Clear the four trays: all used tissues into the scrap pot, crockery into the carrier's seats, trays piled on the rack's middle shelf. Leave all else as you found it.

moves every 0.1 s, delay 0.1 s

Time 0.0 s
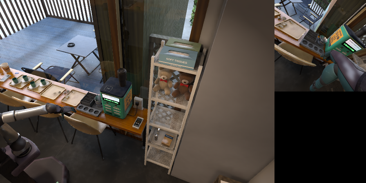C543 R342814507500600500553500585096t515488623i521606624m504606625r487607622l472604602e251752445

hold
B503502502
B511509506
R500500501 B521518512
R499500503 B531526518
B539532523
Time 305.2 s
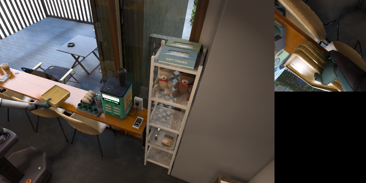C543 R271839574537497593501600503048t517523623i521587626m504586625r487585622l473588609e192754492

R532485448t496526493r501494499l500499500
R533487447
R533487446
R533488446t496526492l499499500
R533488446
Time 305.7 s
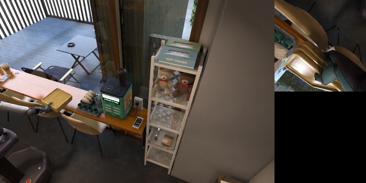C543 R284834553537497593501600503049t516523623i521587626m504586625r488585621l473588609e194754490

R533488446l499498500
R533488446
R533488446i500481499l500498500
R532488446l500498500
R532488447
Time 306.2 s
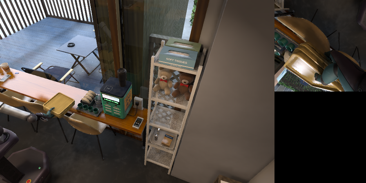C543 R298830532537497593501600503048t515523623i521587626m504586625r488586621l472585609e203756491

R527489455l500498500
R517492469
R508495484l500499500
hold
Rl501500500
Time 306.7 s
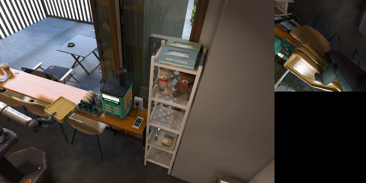C543 R306828518537497593500600503048t515523623i521587626m504586625r488585621l472585608e209758491

hold
Rl500499500
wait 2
Rt497525493l500500501
hold
Rl500498500
Rl500499500 B501499500
B501498500
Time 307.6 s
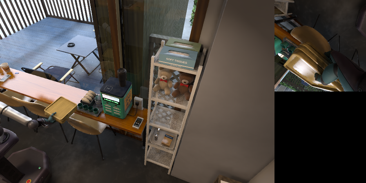C543 R306828518537497593501600503049t515523623i521587626m504586625r488585621l473585608e210758491

Rm502476494l500499500 B500497500
B500496500
B500495500
Ri500481499 B500495500
B500494500
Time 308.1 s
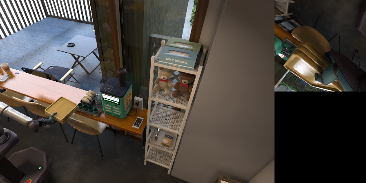C543 R308828517537497593501600503049t515523623i521587626m505586625r488586621l473585608e212758490

Rt498526493 B500493500
B500493500
B500492500
B500492500
B500491500
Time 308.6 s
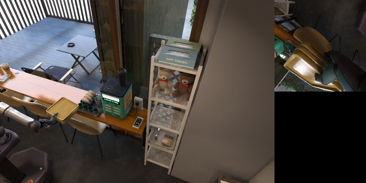C543 R312828516537497593501600503049t515523623i521587626m505586625r488586621l473585608e216758488

B500491500
B500490500
B500490500
B500490500
B500489500
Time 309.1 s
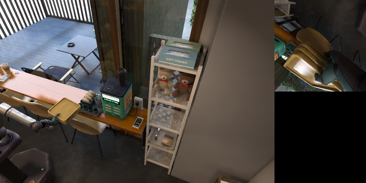C543 R317828514537497593501600503049t515523623i521587626m505586625r488586621l473585608e221758486

Rt499526493m500476494 B500489501
B500489501
B500490500
B500490500
B500490500
